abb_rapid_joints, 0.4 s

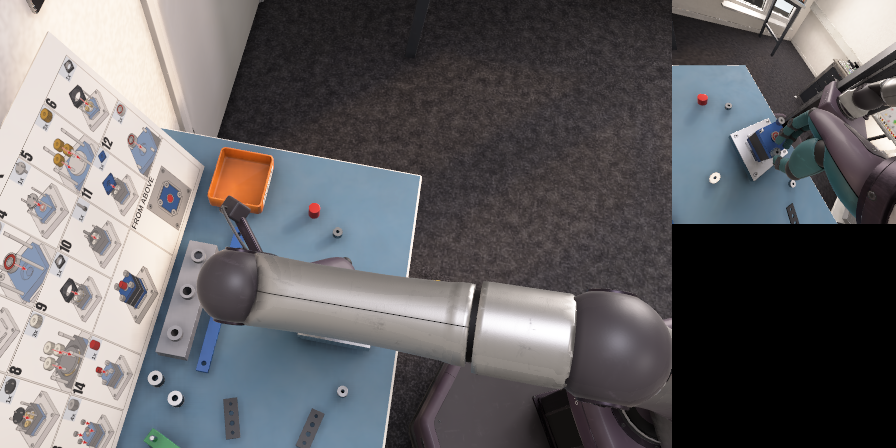R joints 11 44 -19 62 -8 105 145, 492 -234 123, 1 -1 -100, -99 -13 -1, 16, tips 14 31 124, 24 63 126, 7 63 126, -10 40 66, -22 39 59. Torso joints 609. Base. Camera 584 14 925, -15 -40 -91, -97 24 6
MoveAbsJ [10.5,43.7,-18.7,62.5,-8.2,105.5,144.9], vmax, fine, tool0;
g_MoveTo 16.3;
Set_thumb [14.4,31.3,124.3];
Set_index [23.5,62.5,125.7];
Set_middle [6.5,62.6,125.6];
Set_ring [-9.6,39.9,65.6];
Set_little [-21.5,38.9,59.2];
Set_torso [609.2];
Set_base [0.0,0.0,0.0];

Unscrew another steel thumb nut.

MoveAbsJ [14.3,48.7,-20.6,56.5,3.7,112.4,160.6], vmax, fine, tool0;
Set_thumb [14.5,31.1,124.3];
Set_middle [6.5,62.5,125.7];
Set_ring [-9.6,40.0,65.8];
Set_little [-21.4,38.9,59.2];
Set_base [-0.1,0.1,0.0];
